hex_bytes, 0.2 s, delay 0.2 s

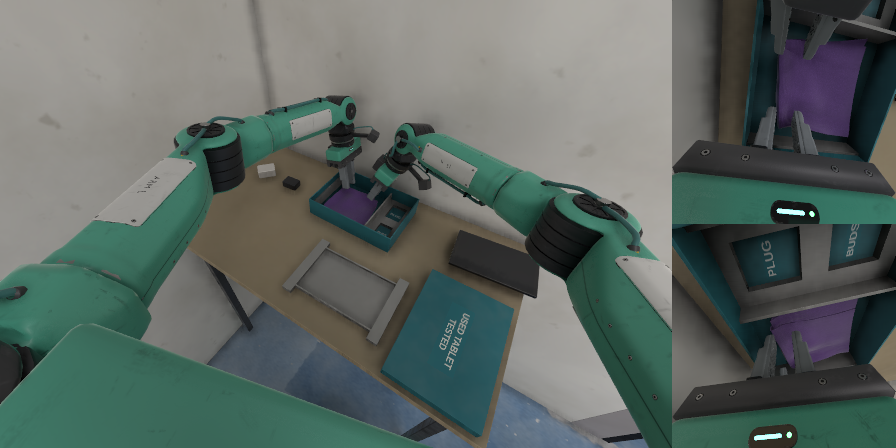R 110 551 613, -34 93 15, -56 -8 -82, 21. L 37 550 660, 15 97 -20, -57 -8 -82, 21. Base. Head 17 48. Camera 1401, 0 75 67, 100 0 0

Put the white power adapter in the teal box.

8C18A26F381E84D79BCE96F084A72E84C7508DAABD800800800800800
